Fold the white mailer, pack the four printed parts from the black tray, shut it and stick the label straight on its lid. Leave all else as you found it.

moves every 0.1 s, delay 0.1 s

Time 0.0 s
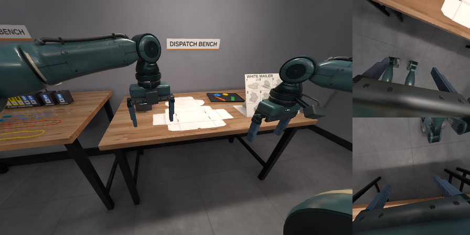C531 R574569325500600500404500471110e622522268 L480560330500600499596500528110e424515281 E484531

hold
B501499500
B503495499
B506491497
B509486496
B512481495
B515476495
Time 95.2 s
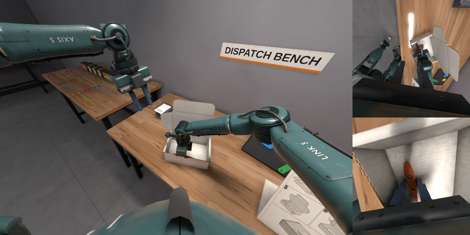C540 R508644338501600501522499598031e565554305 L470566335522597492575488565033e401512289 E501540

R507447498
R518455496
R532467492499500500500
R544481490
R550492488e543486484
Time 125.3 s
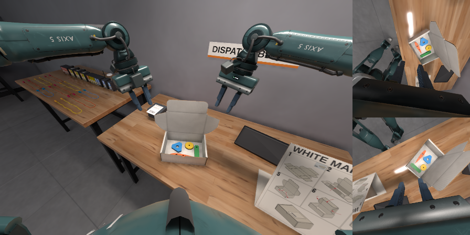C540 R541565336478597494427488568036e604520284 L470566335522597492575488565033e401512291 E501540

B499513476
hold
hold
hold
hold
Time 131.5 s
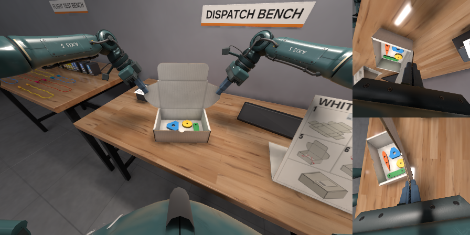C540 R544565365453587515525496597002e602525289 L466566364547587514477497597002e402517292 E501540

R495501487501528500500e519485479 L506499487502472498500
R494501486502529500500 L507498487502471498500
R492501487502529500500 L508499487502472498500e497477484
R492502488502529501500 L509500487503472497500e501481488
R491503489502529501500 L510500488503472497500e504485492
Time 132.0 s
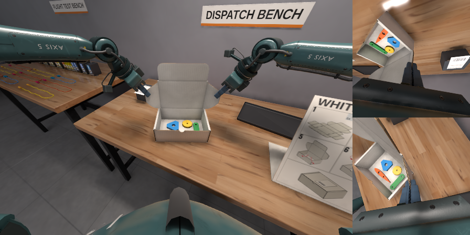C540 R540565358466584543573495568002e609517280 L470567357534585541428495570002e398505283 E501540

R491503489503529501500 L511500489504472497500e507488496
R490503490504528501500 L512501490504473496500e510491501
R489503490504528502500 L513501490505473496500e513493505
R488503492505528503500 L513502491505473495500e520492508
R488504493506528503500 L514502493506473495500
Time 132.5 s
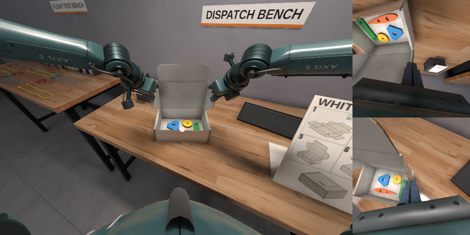C540 R534566353488579561597497523002e603507279 L475568352513579560403496526002e405500284 E501540

R487504494507528504500 L514503494506473494500
R488505494508526504500 L513504493507475494500
R492509491513516503500e480495511 L508508490512484496500
R497513488518506500500 L503512487517494498500
R500515486521501499500 L501515486520499499500
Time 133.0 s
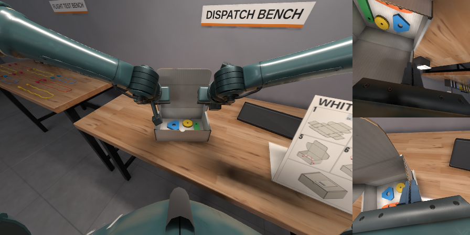C540 R530571347503563578600502494002e593503285 L479572347498562578400501497002e418497289 E501540

R500516487521500499500 L501516487520500499500e516512514
R499514490518500499500 L501515489517500499500e518513515
R499511493513500499500 L501511492513500499500e516512513
R499506497507500499500 L501506496
L501503499502501500500
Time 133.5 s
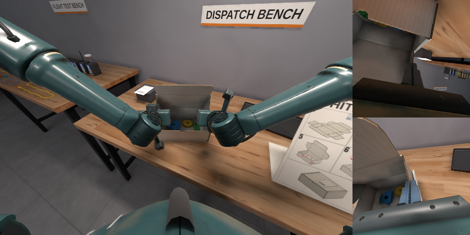C540 R530576343504543590600503494002e590510291 L479577342498542591400503497002e425502295 E501540

R499500500
L501500500
hold
hold
R500500500500500500500
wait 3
R500500501500500500514
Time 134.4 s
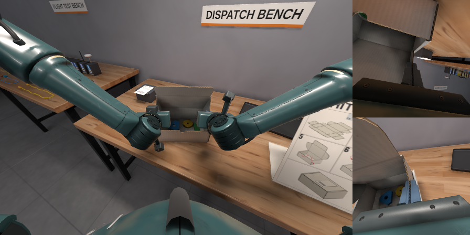C540 R530576343504542591600504494002e590511291 L479577342499542591400503497002e425502295 E501540

R499500502
R499499502500500499500
hold
R500495497497500500500 L500500500500500500500
R501483488489500500500
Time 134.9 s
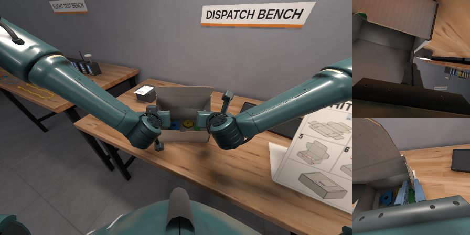C540 R530575342504546589600503494016e590510291 L479577342499543590400503498002e425502295 E501540

R507475482482500500500 L500500500
R521479486476500499500e531477462
R531486496474497497504e535487461
R528486508477488493500e528494468
R518484515483480489506
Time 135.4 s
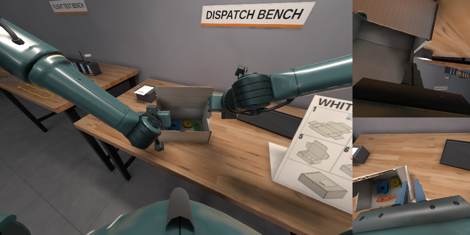C540 R541564340501575566600495505023e604501274 L479577342499543590400503497002e425502295 E501540

R508482518488475486500
R502481517491473485503
R500480517492472485500
R498480517493472485500
R494480516493472485500
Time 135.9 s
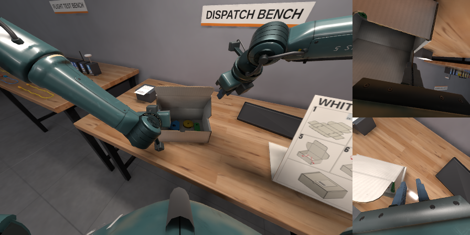C540 R542555348494584554584476548026e604500273 L479577342499543590400503498002e425502295 E501540

R489481513493472485506
R482482511493472485500
R473482508493472485503
R464484506493472485500e460490520
R457486503494474486500
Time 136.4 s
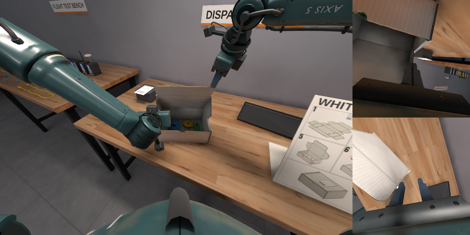C540 R530545353494592540542466584035e590498282 L479577342499543590400503497002e425502295 E501540

R452490500495479489500
R449494497496483491500
R448497495497487493500
R448498495498489494500
R449499495498490495500
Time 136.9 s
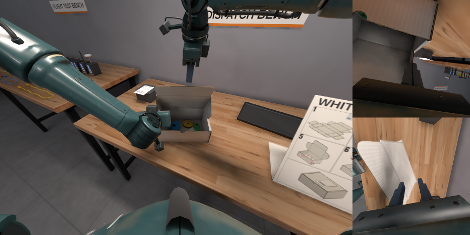C540 R501542351499595532508468595035e565496290 L479577342499543590400503498002e425502295 E501540

R456502492499492496500
R475510485500495498500e484497498
R493516481502498499500
R501521482504500500500
R501524487505500500500
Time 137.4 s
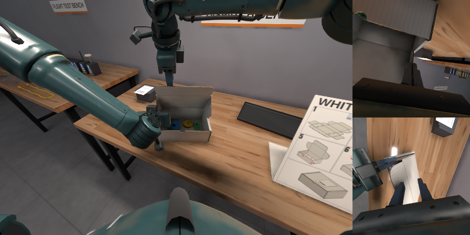C540 R492548344500594535501465594034e558495290 L479578342499543590400502497002e425502295 E501540

R501529492505500500500
R501530497505500500500
R502527502505500500500
R501515504504500500500
R501495504
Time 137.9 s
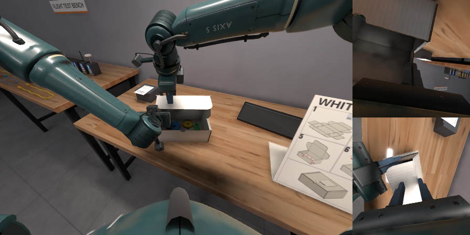C540 R492558342500591541501459591035e560496290 L479578343498544590400502497002e425502295 E501540

R501483503
R501486503
hold
hold
hold
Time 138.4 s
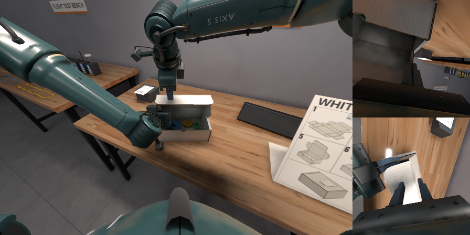C540 R492554343500591541501459591035e560494290 L479577343498543590400502497002e425502295 E501540

hold
L501499499501500499514
hold
hold
L500500500
L500495496
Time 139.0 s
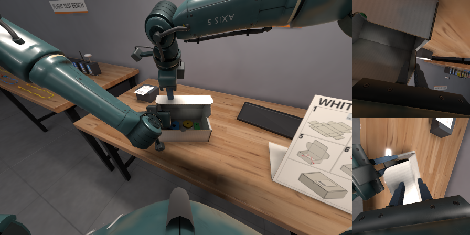C540 R492554343500591542501458591034e560495290 L479577342499542591400503497016e425502295 E501540

L500482485499500500500
L492474480494501500500e480476477
L474479489484501501500e451482467
L463492503478506501497e425507467
L467504517481517502500e420534473
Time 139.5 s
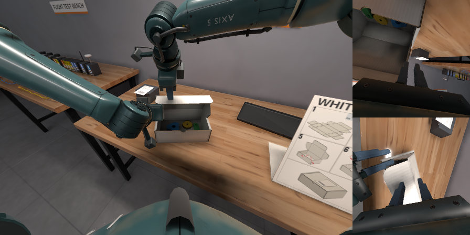C540 R492554343500591542501458591034e560495290 L471569338501559581400502500013e406498283 E501540

L477510526488527504497e434547479
L485512529494531505500e452547484
R500500500 L490512527497530504500e468538489
L492511523498527503500
L493509521499525503500
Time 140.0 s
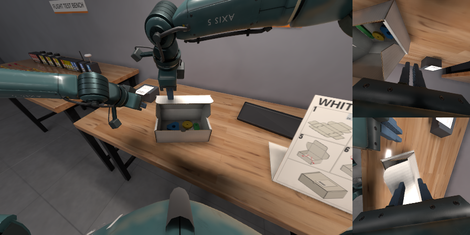C540 R492554343500591542501458591034e560494290 L463575351534570563412500547009e384517276 E501540

L494509520500524503490
L496510520499523503500e499519508
L498512519499523503500e500532514
L502514521498525503500e506540521
L507518526498529503500e518539529
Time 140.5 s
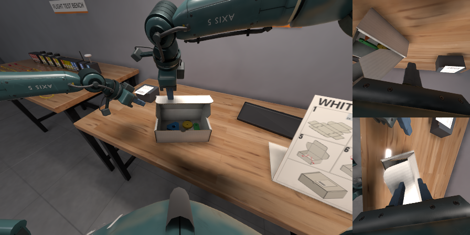C540 R492554343500591542501458591034e560495290 L462580362553573542439498579000e384529281 E501540

L513521528498531503500e533535538
L516522528498529502500e542529538
L517521525499527502500e550521537
Re500501501 L526523518500521502500e551517531
L536524510500515502500
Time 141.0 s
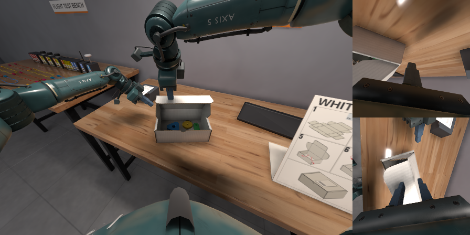C540 R492554343500591542501458591034e560495290 L471591374564576510485500599000e406543300 E501540

L537522499500508501500
L530516490
L517509486
L508504487
L502501492
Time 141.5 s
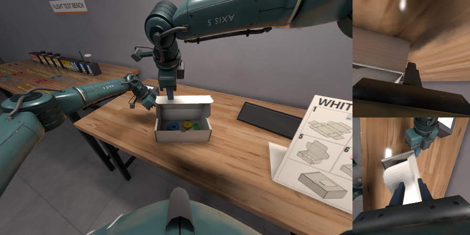C540 R492554343500591542501458591035e560495290 L484598370564576505491500600000e412546302 E501540

hold
hold
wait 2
R500506499501498500504
R499511497501495500509
R500518496500495500500
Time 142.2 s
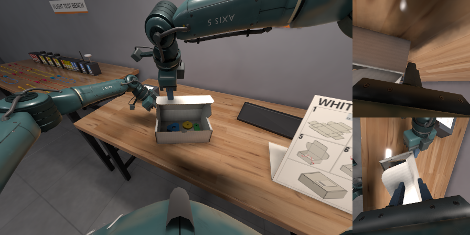C540 R492556342499591542498458591043e561495290 L484598370564576505492500600000e411546302 E501540

R500521496500497500503
R501523496502499500500e500501501
R501524496504500500500
R501524498505500500500
R501525500506500500500
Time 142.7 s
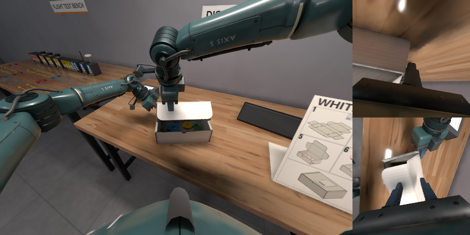C540 R492565340498589545496455589046e561496291 L484598370564576505492500600000e411546302 E501540

R501525501507500500500
R501524503509500500497
R501520504508500500500
R501516504507500500500
R500510504
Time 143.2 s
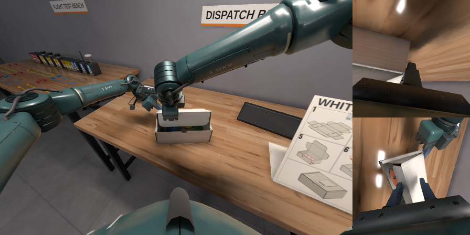C540 R492576339497583555496445583044e559497292 L484598370564576505492500600000e411546302 E501540

hold
hold
hold
hold
R500505501502500500500
R501509498502499500497
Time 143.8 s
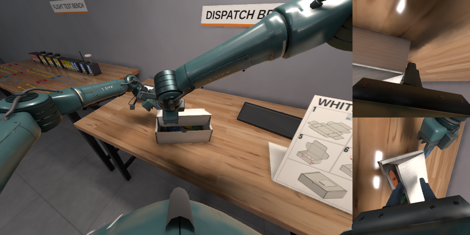C540 R492577339497582557496443582044e558497292 L484598370564576505492500600000e411546302 E501540

R501514496
R501516494499500500500e495503502
R501515490495500499500
R501512486491500499513
R501512484486500499500
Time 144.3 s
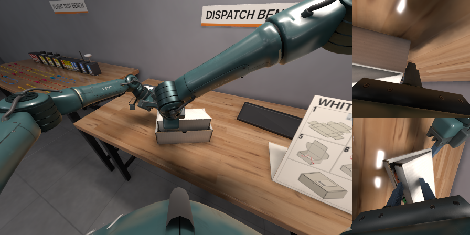C540 R492584334497587550495450587053e557499293 L485598369564576505492500600000e411546302 E501540

R501513485484500499522
R501516487484500499500
R500518490485500499511
R500517494488500500500
R500514498492500500500
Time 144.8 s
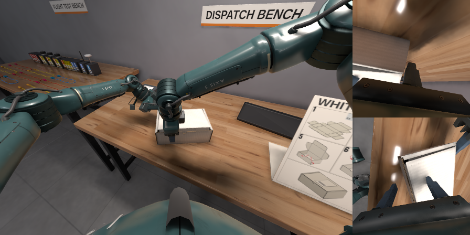C540 R493591329498596529494471596076e559506297 L484598369564577505491500600000e411546302 E501540

R500508499
R500504499
hold
hold
hold
R502483501499500500485 L489482503501501501500
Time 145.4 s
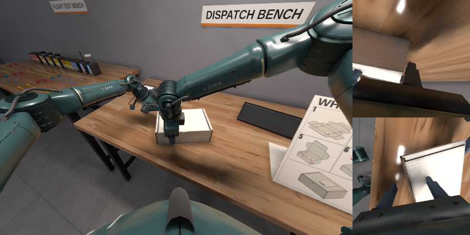C540 R493593329498596527494473596076e559508298 L484598369564577505491500600000e411546302 E501540

R506466504498500501473 L477464503503501502510
R516465514496499504500 L469456494510502504509
R528479523493499507473 L469464482516504506516
R535490529491499508500 L465470482522506508500
R536493530491499509481 L462474490525507510509
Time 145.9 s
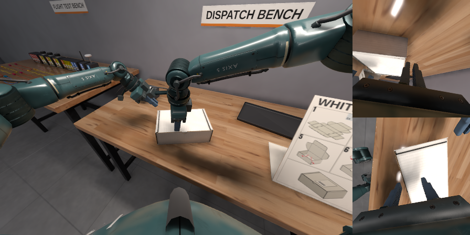C540 R503580338490598518495481598038e574509296 L469580365558579519498478598016e395536292 E501540

R535494529491499509500 L461484512524507510500
R536494530492499509488 L464495533522506509504e492498492
R536494531492498508500 L466503545521506508500
R535494530492498508492 L467503548520505508505
R529494524493499507500 L468504548519505508500
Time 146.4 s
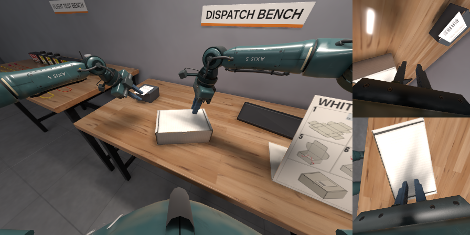C540 R520577352476597504494494600014e586519297 L452577378550575543513444582030e390536288 E501540

R522496518495500506500 L470505548519505508504
R512498510 L472509546520504507500
R504499504499500501500 L475514542520503505500
L485521528516502502500
R499500500 L495524514510501499500
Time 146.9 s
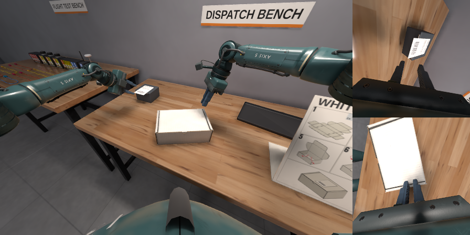C540 R528575359469595498494500600012e587523297 L437583402546561565526421556035e396546293 E501540

L502516505505500498500
L501506502
hold
hold
hold
L504505506
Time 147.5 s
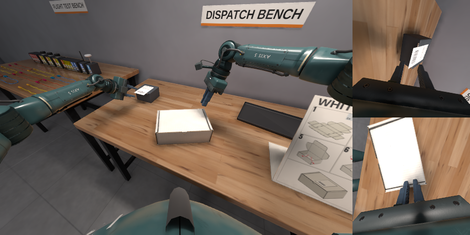C540 R528575359469595498494500600012e587523297 L438587403547557567525418552035e396550293 E501540

L507510513
L509513517
L508512517
L508512517
L508510516
